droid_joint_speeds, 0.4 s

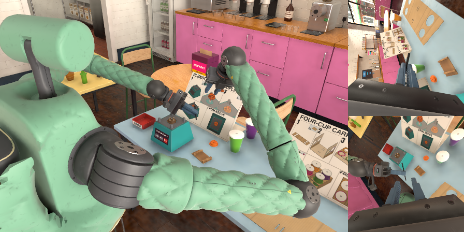R joints 60 37 -38 121 -98 95 29, 693 -87 436, 20 52 -83, 68 -68 -26, 30. L joints 91 49 -104 125 -128 21 -61, 694 -3 297, 38 -79 -48, -11 47 -87, 5. Torso joints 710. Base. Camera -211 -656 946, 65 56 -51, 65 -76 -1

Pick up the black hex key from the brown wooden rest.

[0.07, -0.23, -0.16, -0.13, -0.11, 0.08, 0.13, 0.73, 0.05, 0.06, -0.03, 0.07, -0.27, -0.16, -0.25, 1.00, 0.003, 0.000, 0.000, 0.000]
